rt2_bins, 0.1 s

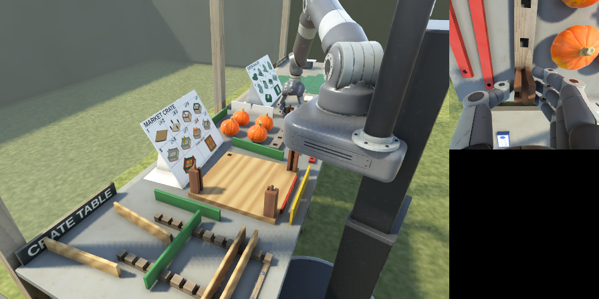R 482 -525 102, 5 1 -100, 97 24 5, 32, tips 0 -29 176, 30 23 178, 0 27 178, -30 22 178. Base. Camera -151 740 677, 57 -65 -51, -76 -65 -2

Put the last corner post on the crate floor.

0 128 128 128 128 128 128 231 128 136 124 128 124 126 128 124 126 128 124 126 128 128 128
